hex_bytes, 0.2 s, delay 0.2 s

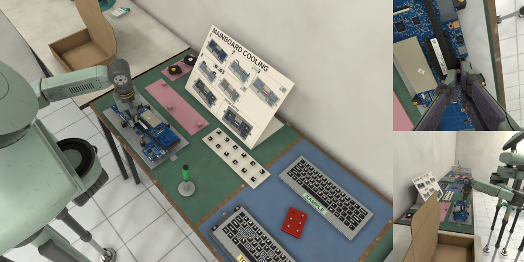R -252 921 728, 0 100 0, -90 0 -43, 6. Base. Camera 974, 0 81 59, 100 0 0

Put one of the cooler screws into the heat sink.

7FF8027F8800800800E65800800800
